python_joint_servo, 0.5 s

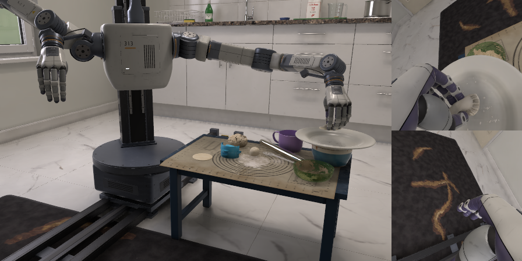R joints -19 128 17 125 81 -42 64, 496 -293 277, 0 0 -100, 100 0 0, 96, tips 15 -12 123, 21 106 124, 4 106 125, -13 107 122, -28 104 102. L joints 66 62 -58 48 102 -64 -49, 621 570 140, 0 -1 -100, -90 43 0, 16, tips 15 -30 124, 21 -60 125, 4 -62 125, -13 -56 121, -27 -58 109. Torso joints 250. Camera 1527 -219 437, -91 30 -27, 31 95 0
right.servo_j([-0.338, 2.228, 0.301, 2.185, 1.412, -0.739, 1.110])
right.gripper.move(0.096)
right.move_thumb(0.015, -0.012, 0.123)
right.move_index(0.021, 0.106, 0.124)
right.move_middle(0.004, 0.106, 0.125)
right.move_ring(-0.013, 0.107, 0.122)
right.move_little(-0.028, 0.104, 0.102)
left.servo_j([1.146, 1.084, -1.008, 0.844, 1.779, -1.120, -0.849])
left.gripper.move(0.016)
left.move_thumb(0.015, -0.030, 0.124)
left.move_index(0.021, -0.060, 0.125)
left.move_middle(0.004, -0.062, 0.125)
left.move_ring(-0.013, -0.056, 0.121)
left.move_little(-0.027, -0.058, 0.109)
torso.move(0.250)

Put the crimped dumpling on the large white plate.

left.servo_j([1.085, 1.042, -0.986, 0.759, 1.797, -1.068, -0.928])
left.gripper.move(0.015)
left.move_thumb(0.014, -0.031, 0.124)
left.move_little(-0.027, -0.058, 0.110)
